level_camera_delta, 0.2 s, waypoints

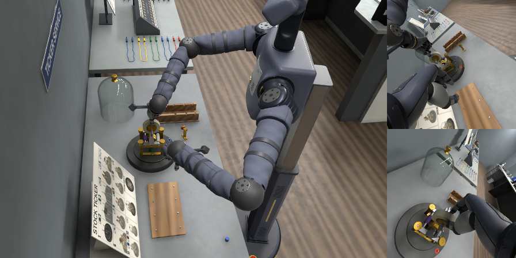R -108 1089 1147, -1 100 1, -19 -1 98, 4, tips 16 34 124, 16 62 125, 6 45 63, -10 43 56, -22 42 51. L 12 1069 887, 0 100 0, 16 0 -99, 15, tips 15 -25 124, 15 -68 126, 6 -43 74, -10 -40 66, -21 -39 60. Base. Camera 1311, 5 70 71, 100 -8 0

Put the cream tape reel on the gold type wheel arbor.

R500503500499505499496t502523491i504477490m500500500r500500500l501499501 L500500500500500500499t500500500i500500500m500500500r500500500l500500500
